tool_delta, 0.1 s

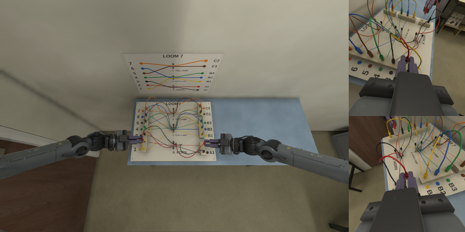R 171 759 143, -85 50 15, 17 0 98, 10. L -180 761 161, 85 50 15, 17 0 -99, 10. Base. Head 0 69. Camera 860, 0 93 36, 100 0 0

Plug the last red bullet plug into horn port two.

R497500502500500500490 L497500501500500500490 B500500500 E501500
